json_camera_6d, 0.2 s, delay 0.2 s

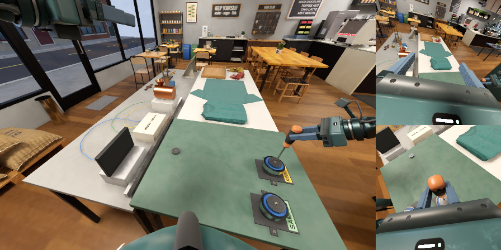R 402 35 488, -59 17 79, 65 -48 59, 32. L -175 -236 292, 47 -41 78, 88 29 -38, 110. Base. Camera 571, 0 -79 -62
{"right": {"position": [0.402, 0.035, 0.488], "rotation": [-0.479, -0.859, -0.180, 0.645, -0.484, 0.591], "gripper": 0.032}, "left": {"position": [-0.175, -0.236, 0.292], "rotation": [0.074, -0.867, -0.493, 0.880, 0.289, -0.376], "gripper": 0.110}, "base": [0.000, 0.000, 0.000]}

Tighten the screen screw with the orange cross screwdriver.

{"right": {"position": [0.401, 0.039, 0.491], "rotation": [-0.353, -0.933, -0.072, 0.834, -0.349, 0.428], "gripper": 0.000}, "left": {"position": [-0.174, -0.236, 0.293], "rotation": [0.075, -0.867, -0.492, 0.880, 0.290, -0.376], "gripper": 0.110}, "base": [0.000, 0.000, 0.000]}
